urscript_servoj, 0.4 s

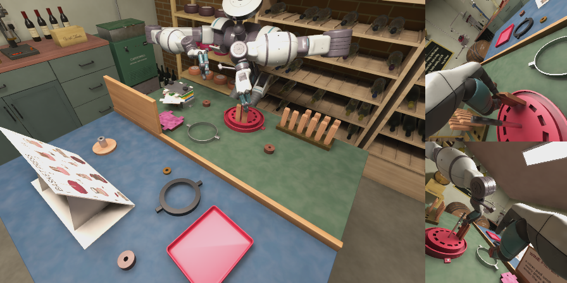R joints 130 47 -86 130 29 -28 68, 654 107 194, 38 60 -71, 39 59 71, 24, tips 21 27 153, 22 89 154, 8 54 93. L joints -15 120 59 120 65 -100 87, 688 390 121, -10 28 -95, -77 -63 -10, 1, tips 21 -44 152, 24 -75 154, 9 -56 80. Torso joints 270. Base. Camera 1450 779 660, -58 -45 -67, -62 79 1
servoj([2.2625, 0.8209, -1.4996, 2.2650, 0.5101, -0.4947, 1.1805]) # right
rq_move(204) # right
set_thumb([0.021, 0.027, 0.153]) # right
set_index([0.022, 0.089, 0.154]) # right
set_middle([0.008, 0.054, 0.093]) # right
servoj([-0.2632, 2.1009, 1.0217, 2.1017, 1.1296, -1.7525, 1.5252]) # left
rq_move(253) # left
set_thumb([0.021, -0.044, 0.152]) # left
set_index([0.024, -0.075, 0.154]) # left
set_middle([0.009, -0.056, 0.080]) # left
set_torso([0.270])
set_base([0.000, 0.000, 0.0000])

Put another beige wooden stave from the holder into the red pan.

servoj([2.2609, 0.8166, -1.4997, 2.2646, 0.5077, -0.4987, 1.1812]) # right
rq_move(205) # right
set_thumb([0.022, 0.027, 0.153]) # right
set_index([0.022, 0.089, 0.155]) # right
servoj([-0.1653, 2.0410, 1.0558, 2.0738, 1.1644, -1.7685, 1.3568]) # left
rq_move(240) # left
set_thumb([0.021, -0.039, 0.153]) # left
set_index([0.024, -0.078, 0.155]) # left
set_middle([0.009, -0.054, 0.088]) # left
set_torso([0.271])
